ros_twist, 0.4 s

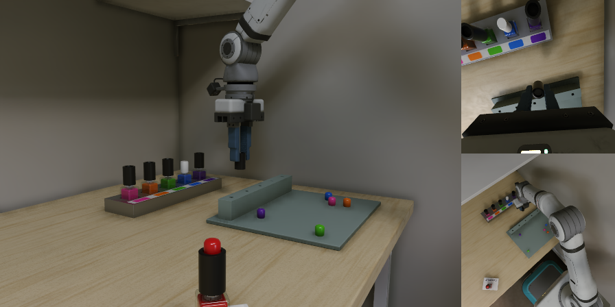R 652 -161 98, -1 0 -100, -21 -98 0, 23. Camera 239 583 225, 50 -85 -14, -86 -51 1

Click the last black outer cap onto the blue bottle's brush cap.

twist: {linear: {x: 0.226, y: 0.054, z: 0.037}, angular: {x: 0.00, y: 0.00, z: 0.00}}
gripper: {position: 0.000}
